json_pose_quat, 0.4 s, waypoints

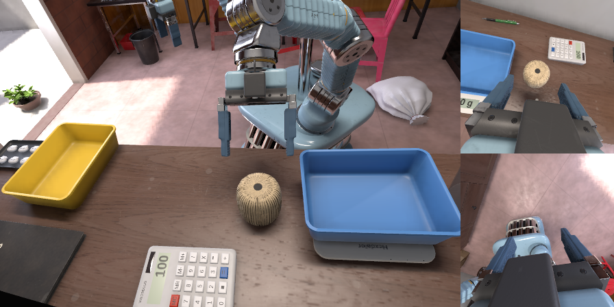R 424 -202 39, 0 0 -100, 0 -100 0, 94. L 580 458 109, 46 51 -72, 75 -66 1, 94. Camera 770 718 447, -32 -61 -73, -80 58 -13
{"right": {"position": [0.424, -0.202, 0.039], "rotation": [0.000, 1.000, 0.000, -0.001], "gripper": 0.094}, "left": {"position": [0.580, 0.458, 0.109], "rotation": [0.150, -0.846, -0.383, -0.340], "gripper": 0.094}}

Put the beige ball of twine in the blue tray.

{"left": {"position": [0.615, 0.500, 0.031], "rotation": [0.151, -0.845, -0.382, -0.342]}}
